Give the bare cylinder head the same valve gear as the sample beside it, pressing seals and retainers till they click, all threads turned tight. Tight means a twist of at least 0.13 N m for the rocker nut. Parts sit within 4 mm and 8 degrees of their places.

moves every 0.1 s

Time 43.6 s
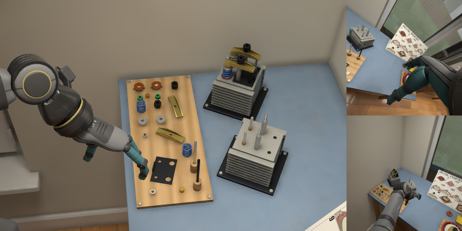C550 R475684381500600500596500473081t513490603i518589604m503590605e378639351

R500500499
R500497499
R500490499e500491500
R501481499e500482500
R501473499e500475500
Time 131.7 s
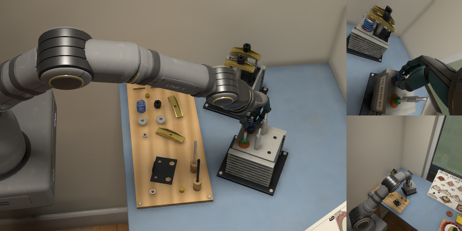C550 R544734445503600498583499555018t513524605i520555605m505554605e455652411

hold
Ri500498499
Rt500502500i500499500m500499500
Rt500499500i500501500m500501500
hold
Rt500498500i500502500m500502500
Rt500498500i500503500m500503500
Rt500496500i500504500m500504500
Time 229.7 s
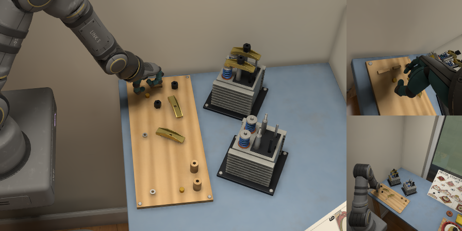C550 R483757490500600500580500560012t515522590i515556591m506537562e435641448

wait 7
R501499499
hold
hold
R500506499
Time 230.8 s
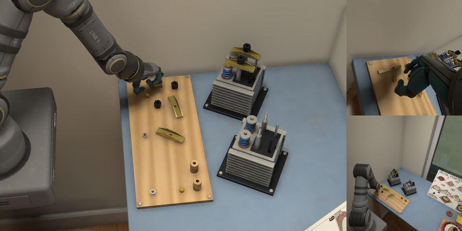C550 R483756490500600500580500560012t515522590i515556591m506537562e436641448

R500513499
R500518499
R500518499
R500514500
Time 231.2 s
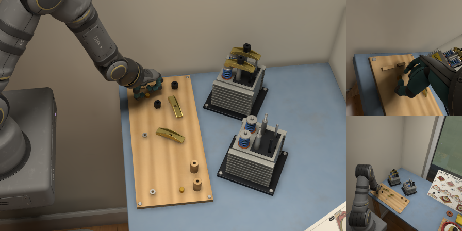C550 R483763490500600500580500560012t515522590i515556591m506537562e439644450

R500511500
hold
hold
hold
Rt500503500i500498500
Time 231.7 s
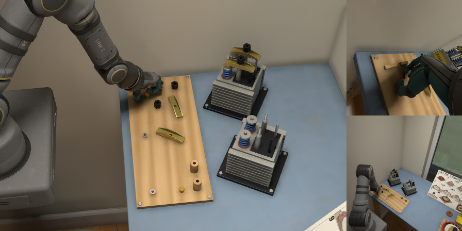C550 R483765490500600500580500560012t515522590i515556591m506537562e440646451

Rt500505500i500496500
Ri500496500
Ri501496500
Ri501496500
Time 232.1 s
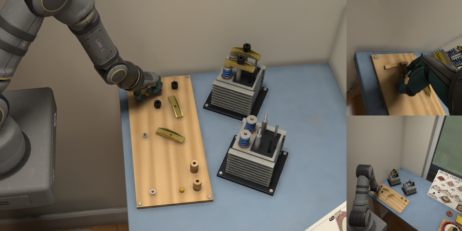C550 R483765490500600500580500560005t515527590i515552591m506537562e440646451

Rt500501500i501496500
Rt500502500i500496500
Ri500495500
Rt500499500i500499500
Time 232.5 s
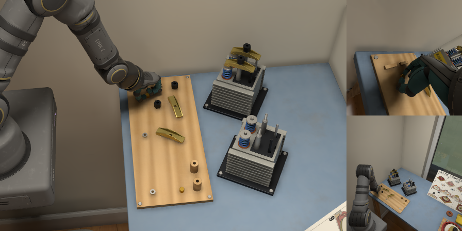C550 R483765490500600500580500560003t515528591i515549592m506537562e440646451

Rt500502498i500498498m500500498
Rm500500497
Rt500505498i500496498
R501500499t500504499m500500497
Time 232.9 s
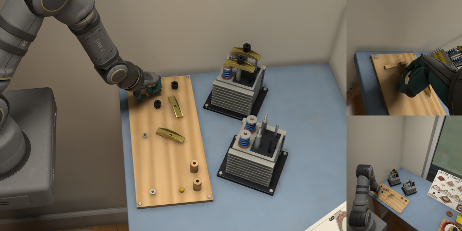C550 R483765490500600500580500560002t515528590i515548591m506537559e440646451

Rm500500497
Ri501496499
Rm500500497
R500499499
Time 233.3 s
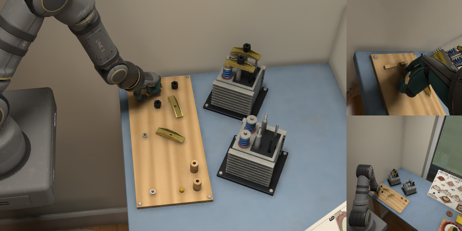C550 R483765490500600500580500560002t515528590i516548592m506537556e440646451

R501495499
R502490497
R508486494
R514484489
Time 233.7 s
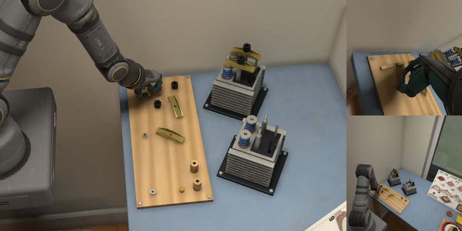C550 R485761489500600500580500560002t514528590i516548592m506537555e439644450

R522483484
R528482479
R534481475
R538479472
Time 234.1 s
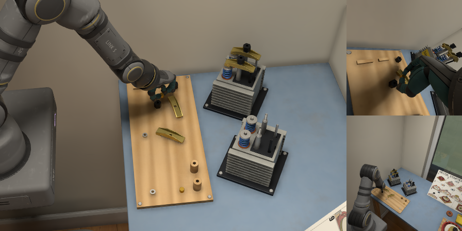C550 R495755482500600500580500560002t514528590i516548592m506537555e442642441

R542477469
R546475466
R548474465
R548474464
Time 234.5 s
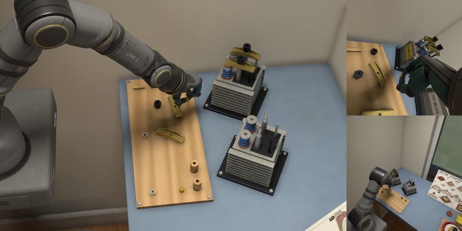C550 R511746470500600500580500560002t514528590i516548592m506537555e446641425

R548474464
R548474464
R547474465
R545475466
